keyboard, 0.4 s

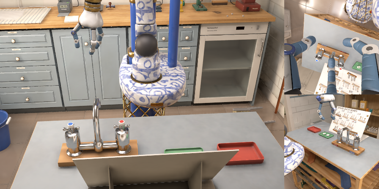R -211 435 1107, -17 99 0, 97 17 -15, 64, tips 0 -47 147, 31 18 147, -31 18 147. Base. Camera 1616, 0 51 86, 100 1 0

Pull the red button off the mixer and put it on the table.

> d72 f18 s119 k2 e10 l2 x28 thumb 0 16 0 index -6 -4 -1 middle 6 -4 -1
